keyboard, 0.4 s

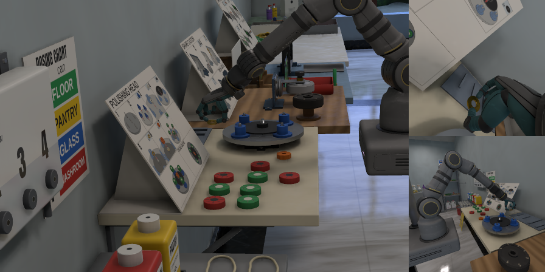R -10 503 1907, -7 98 16, -94 -12 31, 14, tips 14 20 91, 14 57 92, 5 37 55. Base. Camera 581, -2 27 96, 100 6 0

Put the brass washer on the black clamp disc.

> d74 r17 w18 k6 e14 l2 x14
